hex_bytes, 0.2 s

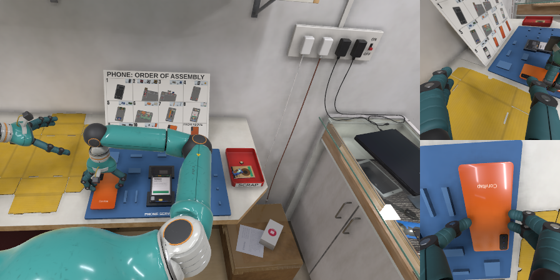R -275 821 657, -1 100 0, -99 -1 -10, 60, tips 0 -40 137, 12 38 139, -12 38 139. L -443 694 757, 65 50 57, 56 19 -81, 126, tips 0 75 145, 12 -74 147, -12 -74 147. Base. Camera 849, 7 65 75, 99 -11 0

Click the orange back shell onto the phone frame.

7FF8017CD800800800A468008008008008017F38007F4800800800800800800800000800800800800800800800800800800800800
